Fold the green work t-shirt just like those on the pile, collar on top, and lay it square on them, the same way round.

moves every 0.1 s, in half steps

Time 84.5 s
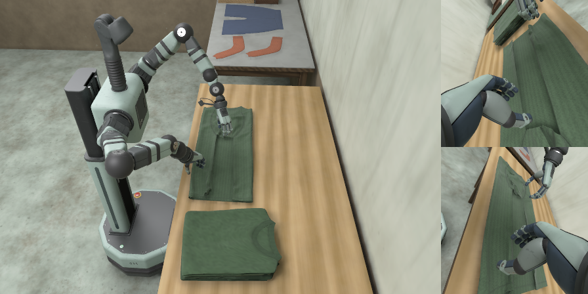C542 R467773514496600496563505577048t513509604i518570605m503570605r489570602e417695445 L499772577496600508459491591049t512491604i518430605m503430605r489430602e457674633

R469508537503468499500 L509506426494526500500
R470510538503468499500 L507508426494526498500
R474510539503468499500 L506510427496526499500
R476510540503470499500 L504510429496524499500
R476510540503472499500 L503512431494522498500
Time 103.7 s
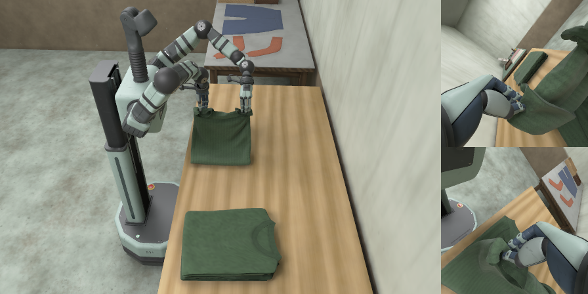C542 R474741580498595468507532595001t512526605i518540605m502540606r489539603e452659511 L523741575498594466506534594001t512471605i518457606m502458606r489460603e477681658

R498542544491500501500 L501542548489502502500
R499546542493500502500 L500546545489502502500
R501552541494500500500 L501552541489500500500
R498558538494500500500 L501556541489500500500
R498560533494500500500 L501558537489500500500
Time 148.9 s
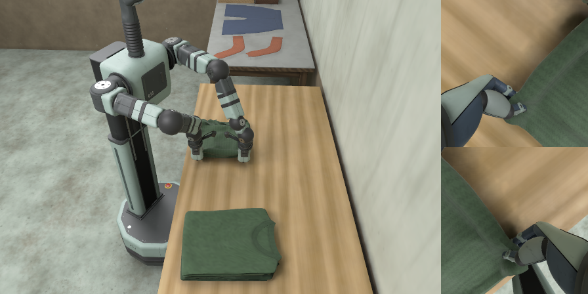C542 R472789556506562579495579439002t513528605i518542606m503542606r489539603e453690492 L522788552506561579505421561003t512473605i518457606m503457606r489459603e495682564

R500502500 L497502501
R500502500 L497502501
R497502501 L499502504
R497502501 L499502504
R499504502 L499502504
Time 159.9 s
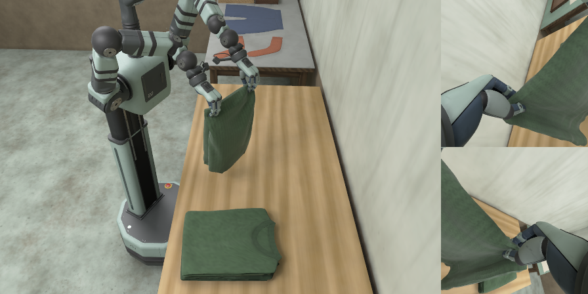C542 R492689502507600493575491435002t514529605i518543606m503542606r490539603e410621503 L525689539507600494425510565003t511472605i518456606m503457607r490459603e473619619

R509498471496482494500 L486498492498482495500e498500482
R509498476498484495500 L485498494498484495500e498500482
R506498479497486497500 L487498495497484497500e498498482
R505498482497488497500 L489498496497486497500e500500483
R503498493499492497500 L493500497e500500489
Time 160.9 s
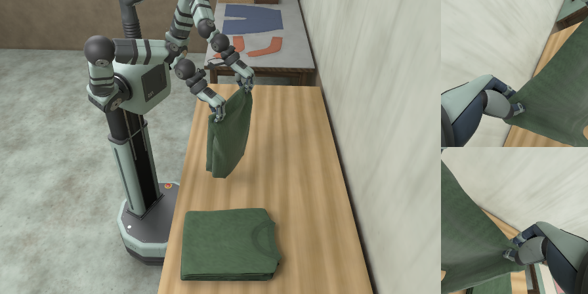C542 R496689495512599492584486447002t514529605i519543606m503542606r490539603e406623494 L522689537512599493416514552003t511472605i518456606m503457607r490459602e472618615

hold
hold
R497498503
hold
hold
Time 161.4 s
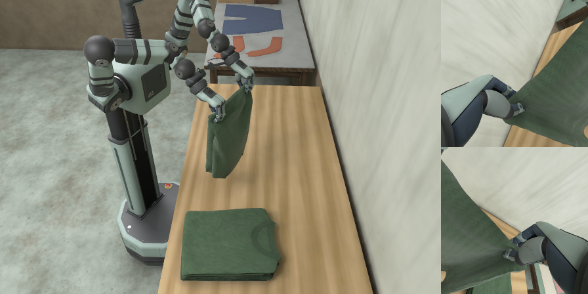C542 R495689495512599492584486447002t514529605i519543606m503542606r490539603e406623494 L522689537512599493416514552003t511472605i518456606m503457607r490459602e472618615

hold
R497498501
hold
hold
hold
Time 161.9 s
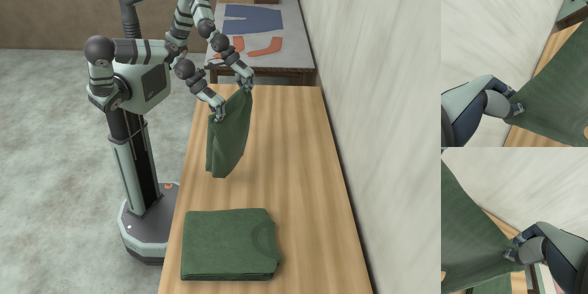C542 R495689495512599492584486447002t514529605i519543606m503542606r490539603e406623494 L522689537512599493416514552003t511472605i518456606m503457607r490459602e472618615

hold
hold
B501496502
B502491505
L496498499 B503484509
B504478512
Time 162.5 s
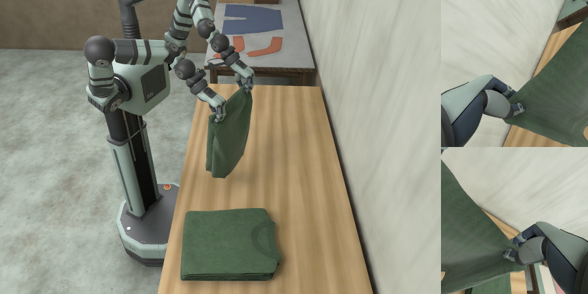C542 R496689494512599492585486449002t514529605i519543606m503542606r490539603e406623491 L522689536512599493415514551003t511472605i518456606m503457607r490459602e470618612

B505471515
B506465518
B508460521
B509455524
B510451526
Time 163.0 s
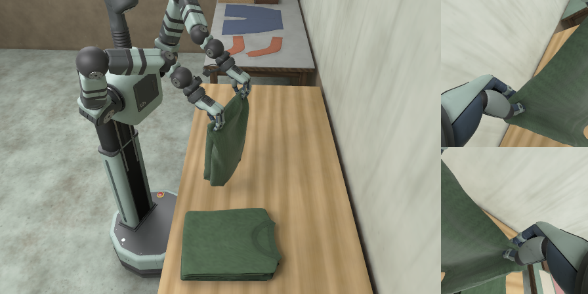C542 R495689482513599493588485455002t514529605i519543606m503542606r490539603e406623473 L518689526513599494412514545003t511472605i518456606m503457607r490459602e461618599

B511447528
B512443531
B512440533
B513436534
B513434535
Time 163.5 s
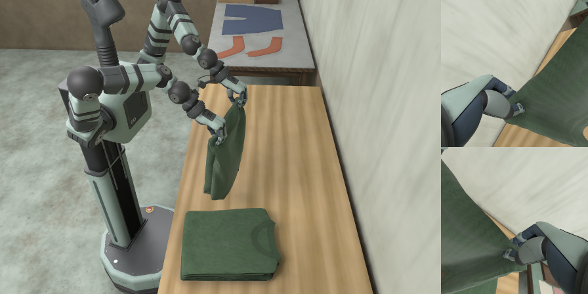C542 R496689466513599495592486464002t514529605i519543606m503542606r490539603e408623445 L514689512513599495408514536003t511472605i518456606m503457607r490459602e449618576

B514432536
B514432536
B515432536
B515432537
B515433537
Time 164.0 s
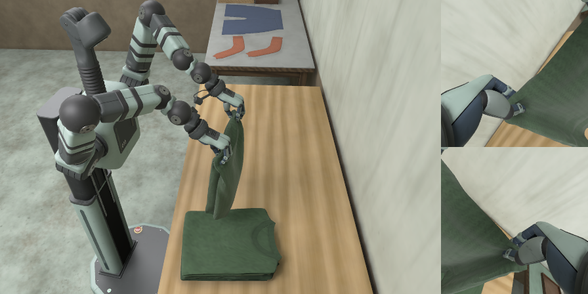C542 R499689444514599497596486476002t514529605i519543606m503542606r490539603e415623412 L511689492514599497404514524003t510472605i518457606m503457607r489459602e438618547

B514434536
B513436534
B512439532
B512441531
B511445529
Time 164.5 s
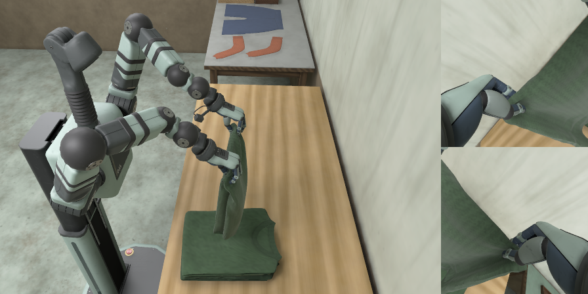C542 R505689424514599499598486489002t514529605i519544606m503542606r490539603e425623383 L510689473514599499402514511003t510472605i518457606m503457607r489459602e431618520

B510449527
B509455525
B508460522
B507465519
B506470516
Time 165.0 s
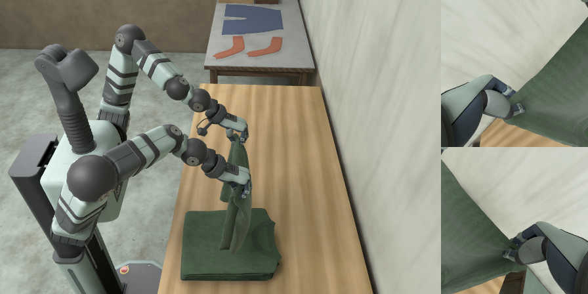C542 R511689410514599500599486499001t514529605i519544606m503542606r490538603e435623363 L512689459514599500401514501003t510472605i518457606m503457607r489459603e429618500

B504476513
B503483509
B502489506
hold
hold
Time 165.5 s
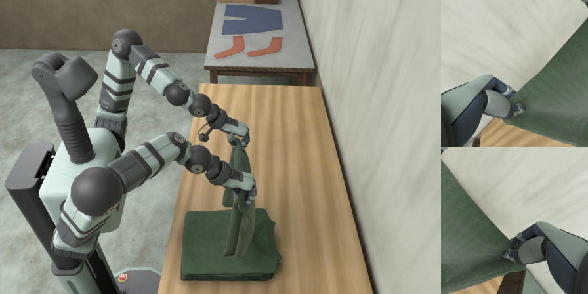C542 R513689405514599501599486502001t514529605i519544606m503542606r490538603e439623356 L513689454514599501401514498003t510472605i518457606m503457607r489459603e428618493

hold
hold
hold
hold
hold
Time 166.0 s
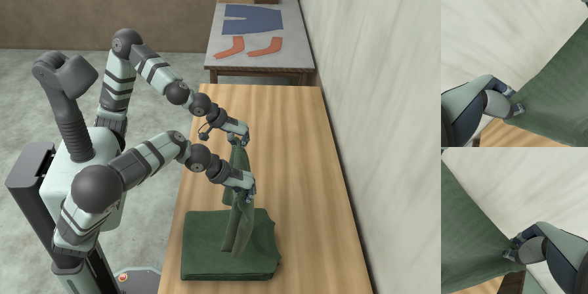C542 R513689406514599500599486502001t514529605i519544606m503542606r490538603e439623356 L513689455514599500401514498003t510472605i518457606m503457607r489459603e428618493

hold
hold
hold
hold
hold
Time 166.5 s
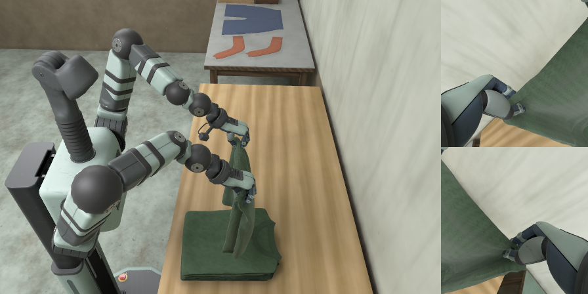C542 R513689406514599500599486502001t514529605i519544606m503542606r490538603e439623356 L513689455514599501401514498003t510472605i518457606m503457607r489459603e428618493

hold
hold
hold
hold
hold
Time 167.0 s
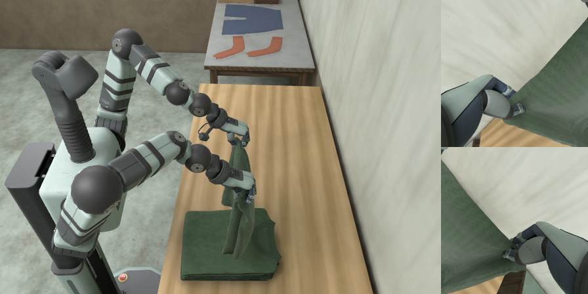C542 R513689406514599500599486502001t514529605i519544606m503542606r490538603e439623356 L513689455514599501401514498003t510472605i518457606m503457607r489459603e428618493

hold
hold
hold
hold
hold
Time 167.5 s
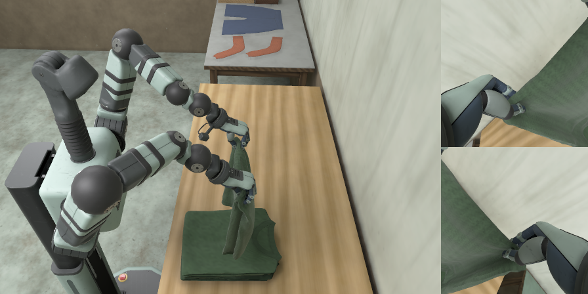C542 R513689406514599500599486502001t514529605i519544606m503542606r490538603e439623356 L513689455514599501401514498003t510472605i518457606m503457607r489459603e428618493

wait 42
R504498500 L504498500
R513498501 L513498501499500497500
R519500501499500497500 L519500501
R522500500 L523500502499500497500
R523500500500500496500 L525498501500500496500
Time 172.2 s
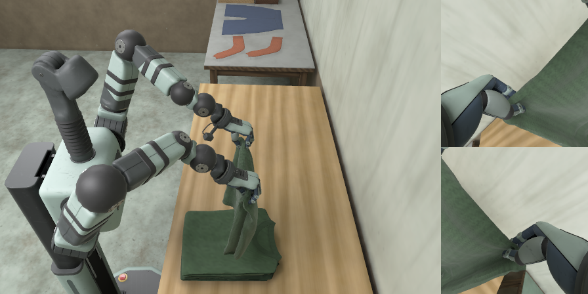C542 R517689406515599500599485502001t514529605i519544606m503542606r490538603e441624358 L517689455515599500401515498003t510472605i518457606m503457607r489459603e431619493

R527498502 L525500501
R529498503500500496500 L529500503501500496500
R532500501500500496500 L532500501501500496500
R534502500501502496500 L534500500500500496500
R537500499502500494500 L536500501500500496500
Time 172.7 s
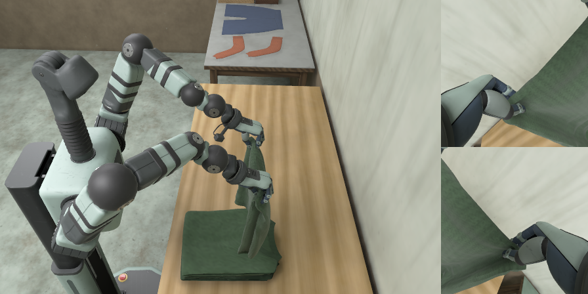C542 R526689406518598500598482501001t514529605i519544606m503542606r490538603e445626360 L525689456518598500402518499003t510472605i518457606m503457607r489459603e436621491

R537502499500500494500 L540502502500500494500
R539502500 L540502502500500494500
R540502501500500496500 L540502501500500494500
R542502501500500494500 L542502501500500494500
R543504499498500493500 L544504502500500494500
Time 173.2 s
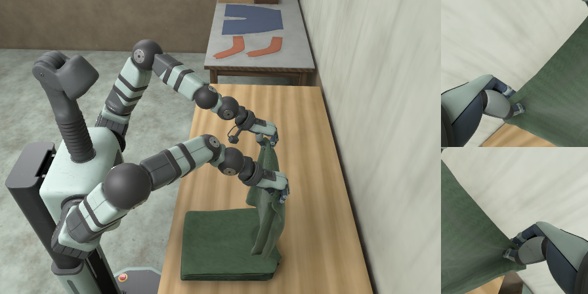C542 R538690406523597500597477501001t514529605i519544606m503542606r490538603e451629364 L537690456523597501403523499003t510472605i518457606m503457607r489459603e443625488

R545504500500500494500 L547504501498500493500
R547504501500500494500 L548506499498500493500
R549508500500500494500 L549506502500500494500
R551510500500500494500 L551508502500500494500
R551510500501500492500 L551510500500500494500
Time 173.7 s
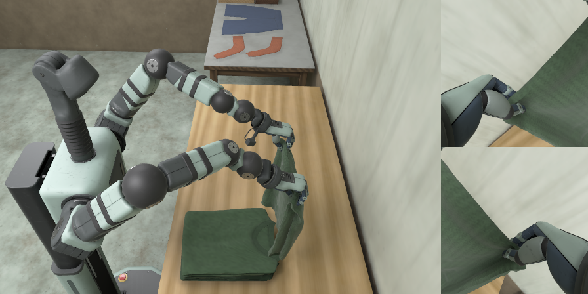C542 R551693407527596500596473501001t514529605i519544606m503542606r490538603e458635368 L551692456528596500404528499003t510472605i518457606m503457607r489459603e452631485

R552510499499500491500 L551514500500500494500
R549512500498500493500 L549514500500500494500
R545516500500500494500 L545516500498498493500
R540520501500500494500 L540518501499498491500
R537524499500500494500 L537524499501500492500
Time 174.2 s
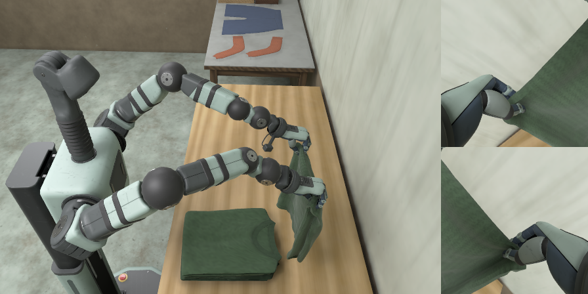C542 R565697407533594500594467501001t514529605i519544606m503543606r490539603e465643374 L565697457533594500406533499003t510472605i518457606m503457607r489459603e461640481

R532528500500500494500 L532530500500500494500
R526536499500500494500 L525536501500500494500
R519544501500500494500 L519544501500500494500
R503546499500500494500 L504546500498500493500
R487544499501500492500e512522485 L487544499498500493500
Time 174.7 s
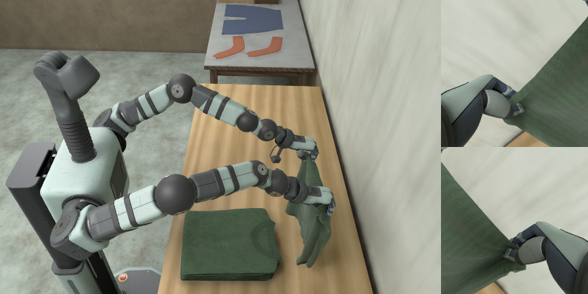C542 R572708407537593500593463501001t514529605i519544606m503543606r490538603e470651375 L572708456538593500407538499003t510472605i518457606m503457607r489459603e467648480

R475538499501500492500 L474538501500500494500
R468534499500500494500 L468534500500500494500
R466532500498500493500 L465532502500500494500
R466530500498500493500 L465530502500500494500
R465528502500500494500 L468526500500500494500
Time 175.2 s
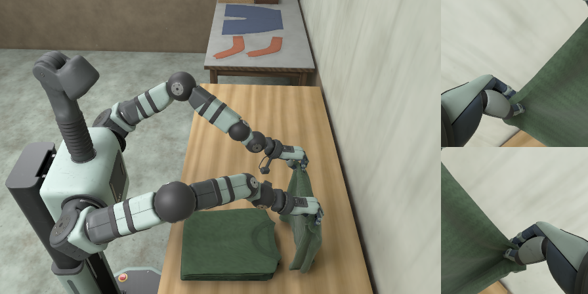C542 R565718407544590500590456501001t514529605i519544606m503543606r490538603e470651371 L565718456543590500410543499003t510472605i518457606m503457607r489459603e466648482

R468524500500500496500 L468522500498500493500
R468522499500500496500 L468522500500500494500e503506510
R468518499500500496500 L468520500500500494500
R470516499500500496500 L470518499
R474516501500500496500 L472514500500500496500
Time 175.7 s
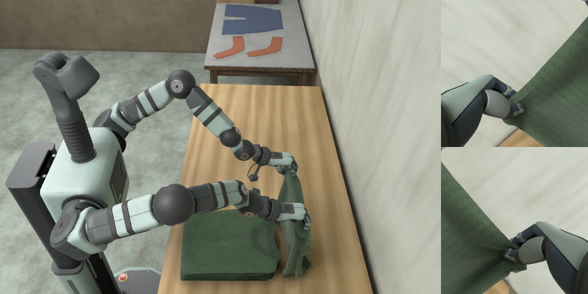C542 R558723407547588500588453501001t514529605i519544606m503543606r490538603e470651369 L557724456547588500412547499003t510472605i518457606m503457607r489459603e466647484

R476516501500500496500 L477514500500500496500
R477514500 L478512500
R478510500501500498500 L480512501501498498500
R483506500501500496500 L483508500500498496500
R489502500 L487504499
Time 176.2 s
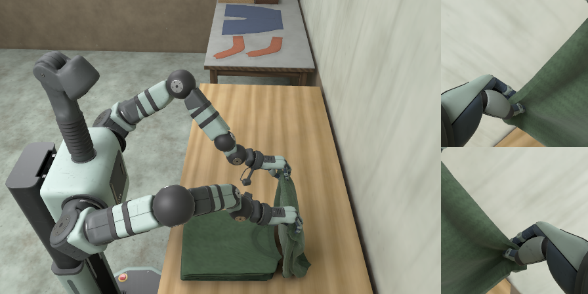C542 R553727407550587501587450501001t514529605i519544606m503543606r490539603e470651368 L552727456550587501413550499003t510472605i518457606m503457607r489459603e466647484

hold
hold
hold
hold
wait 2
B499500500
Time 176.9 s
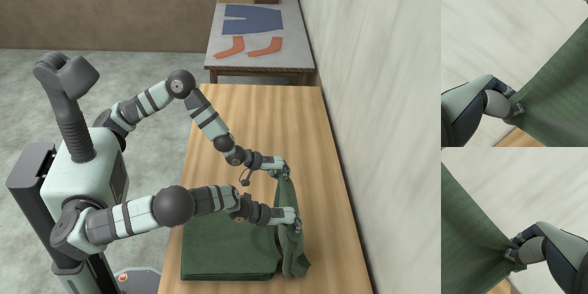C542 R552727407550587501587450501001t514529605i519544606m503543606r490539603e470651368 L552727456550587500413550499003t510472605i518457606m503457607r489459603e466647484

B491500500
R496498500 B477500500
B461501500
B450501500
B443501500
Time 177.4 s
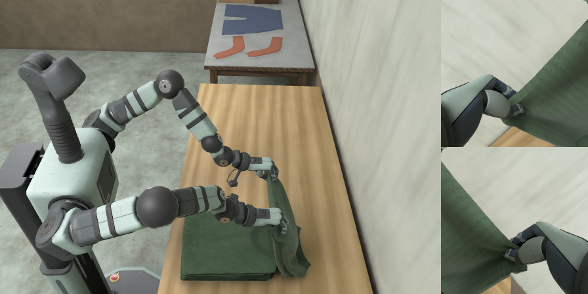C542 R539728407550587501587450501001t514529605i519544606m503543606r490539603e455650368 L538728456550587500413550499003t510472605i518457606m503457607r489459603e451646484

B444500500
B451501500
B463501500
B479500500
hold
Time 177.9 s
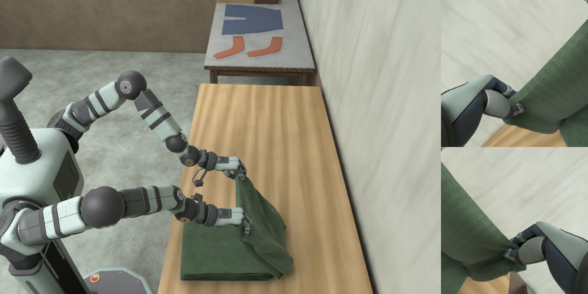C542 R514727406550586500586450501001t514529605i519544606m503543606r490539603e433652368 L514727456550586500414550499003t510472605i518457606m503457607r489459603e429648484

hold
hold
hold
hold
hold
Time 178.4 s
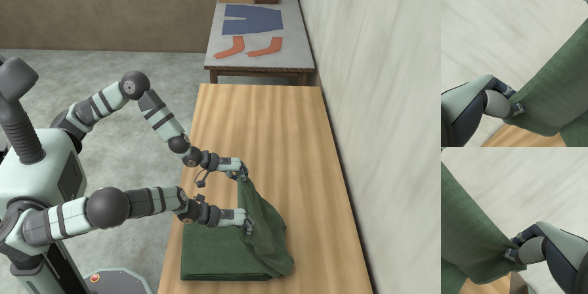C542 R516727406550587501587450501001t514529605i519544606m503543606r490539603e433651368 L515727456550587500413550499003t510472605i518457606m503457607r489459603e429647484

hold
hold
hold
hold
hold
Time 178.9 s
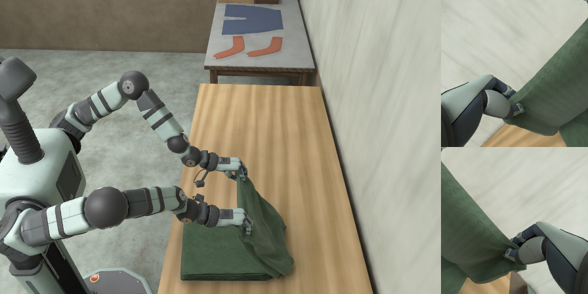C542 R516727406550587501587450501001t514529605i519544606m503543606r490539603e433651368 L515728456550587500413550499003t510472605i518457606m503457607r489459603e429647484

hold
hold
hold
hold
hold
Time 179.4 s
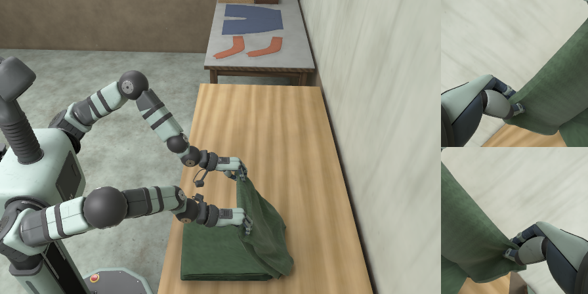C542 R515727406550587501587450501001t514529605i519544606m503543606r490538603e433651368 L515727456550587500413550499003t510472605i518457606m503457607r489459603e429647484

hold
hold
R492504499 L492504499
R489512500499500497500 L489512500501502498500
R485518501500500496500 L485518501501502496500
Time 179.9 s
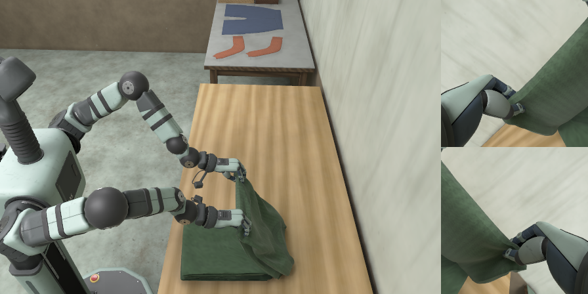C542 R514728406551586500586449501001t514529605i519544606m503543606r490539603e433652368 L514729456550586500414550499003t510472605i518457606m503457607r489459603e429648484

R483522500 L483520500500500496500
R481524499500500496500 L480524501500500496500
R478526500500500496500 L478528500500500496500
R476530501500500494500 L477530500500500494500
R475532499500500494500 L475532499500498494500
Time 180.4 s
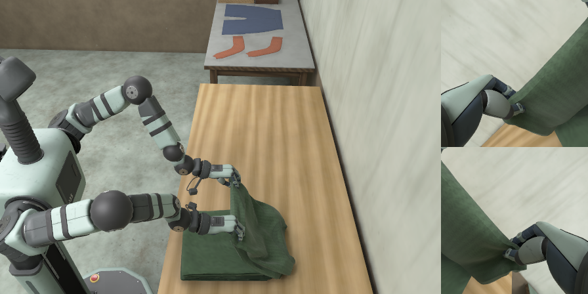C542 R509736406555584501584445501001t514529605i519544606m503543606r490538603e435655369 L509736456555584500416555500003t510472605i518457606m503457607r489459603e431651483

R472534500500500494500 L472534500500498494500
R472536500500500494500 L470536499500500494500
R470538501500500494500 L470536499500500494500
R468538500500500494500 L468538500500500494500
R468538500500500494500 L468538500498500493500
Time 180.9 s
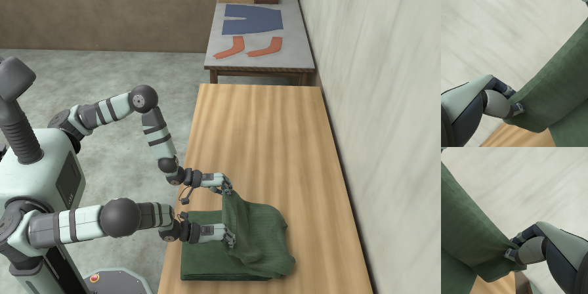C542 R502746406559581501581441501001t514529605i519544606m503543606r490539603e438663370 L502746456559581501419559500003t510472605i518457606m503457607r489459603e435659482

R466540500498500493500 L466540500499500491500
R466540500499500491500 L466540500501500492500
R466540500501500492500 L465540502501500492500
R463540501501502492500 L463540501499500491500
R461540500499502491500 L461540500499500491500
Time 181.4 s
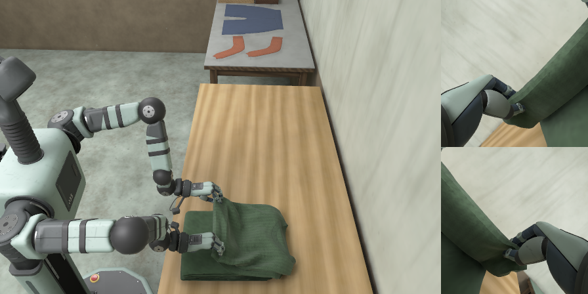C542 R494757406565576501576435500001t514529605i519544606m503543606r490539603e442677368 L493757456565576500424565500003t510472605i518457606m503457607r489459603e439673485

R461538500498500493500 L463538501500498494500
R463536501500500494500 L463538501500498494500
R463536503501500492500 L463536503499500491500
R461534500501500492500 L461534500499500491500
R463532501500500494500 L462532498500500494500
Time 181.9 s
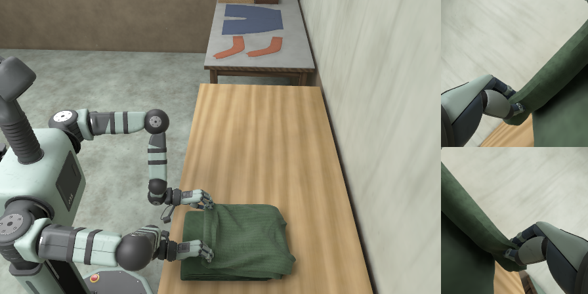C542 R485767406569572501572431500001t514529605i519544606m503543606r490539603e442692365 L484767456569572501428569499003t510472605i518457606m503457607r489459603e440690491

R463530501500500494500 L463530501500500494500
R465528502500500494500 L465528502500500494500
R466526500500500494500 L466526500500500494500
R466522500500500496500 L466522500500500494500
R468518500500500496500 L468518500500500496500
